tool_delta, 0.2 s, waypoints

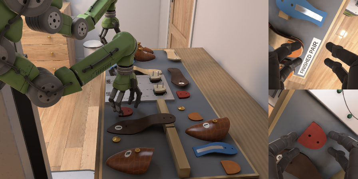R -29 525 819, 0 100 0, 71 0 70, 59, tips 19 -38 147, 18 37 147, -18 37 146, -18 -37 147. L -126 440 1341, 0 100 0, -89 0 -45, 47, tips 19 31 147, 18 -31 147, -18 -31 147, -18 32 146. Base. Camera 565, 0 48 88, 100 -1 0

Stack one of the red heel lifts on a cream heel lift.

R500500519500500501501t500500500m500500500r500500500 L500500500500500500499t500499500i500500500m500499500r500499500 B500500500
